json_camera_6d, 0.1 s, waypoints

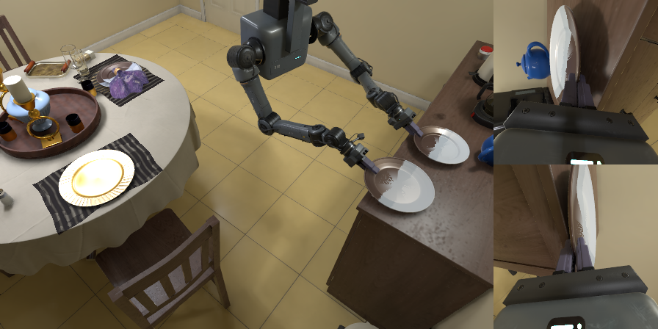R 516 28 1314, 73 67 -15, 25 -46 -85, 10. L 759 -133 1436, 69 72 -4, -33 37 86, 6. Base. Camera 1897, -1 -66 -75
{"right": {"position": [0.516, 0.028, 1.314], "rotation": [0.639, -0.586, 0.499, 0.247, -0.458, -0.854], "gripper": 0.010}, "left": {"position": [0.759, -0.133, 1.436], "rotation": [-0.639, 0.585, -0.500, -0.334, 0.375, 0.865], "gripper": 0.006}, "base": [0.000, 0.000, 0.000]}

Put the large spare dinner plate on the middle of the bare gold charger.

{"right": {"position": [0.517, 0.012, 1.293], "rotation": [0.640, -0.585, 0.498, 0.226, -0.476, -0.850], "gripper": 0.000}, "left": {"position": [0.760, -0.148, 1.418], "rotation": [-0.638, 0.585, -0.501, -0.323, 0.387, 0.864], "gripper": 0.000}, "base": [0.000, 0.000, 0.000]}
